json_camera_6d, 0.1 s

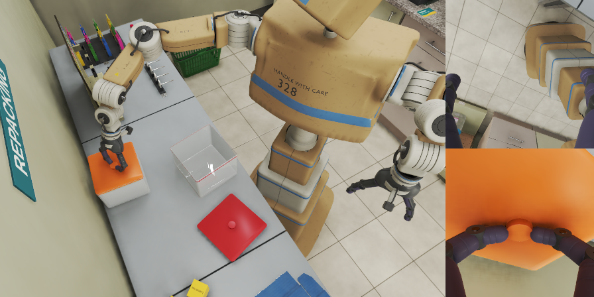R -387 64 1124, -16 74 65, 79 49 -36, 21, tips 0 -19 131, 0 18 132. L 404 141 817, 4 55 83, -85 -42 32, 126, tips 0 75 146, 0 -74 147. Base. Camera 1925, -4 -55 -83
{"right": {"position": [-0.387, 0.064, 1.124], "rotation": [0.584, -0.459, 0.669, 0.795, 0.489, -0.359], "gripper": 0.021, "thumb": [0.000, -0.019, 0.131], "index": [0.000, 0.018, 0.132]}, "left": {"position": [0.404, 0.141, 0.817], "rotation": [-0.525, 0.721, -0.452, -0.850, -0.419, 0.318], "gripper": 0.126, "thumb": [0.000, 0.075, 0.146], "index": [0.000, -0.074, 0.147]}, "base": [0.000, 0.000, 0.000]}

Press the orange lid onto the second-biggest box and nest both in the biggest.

{"right": {"position": [-0.360, 0.049, 1.085], "rotation": [0.475, -0.511, 0.717, 0.871, 0.389, -0.300], "gripper": 0.006, "thumb": [0.000, 0.005, 0.112], "index": [0.000, -0.016, 0.103]}, "left": {"position": [0.407, 0.139, 0.818], "rotation": [-0.525, 0.720, -0.453, -0.850, -0.420, 0.317], "gripper": 0.126, "thumb": [0.000, 0.075, 0.146], "index": [0.000, -0.074, 0.147]}, "base": [0.000, 0.000, 0.000]}
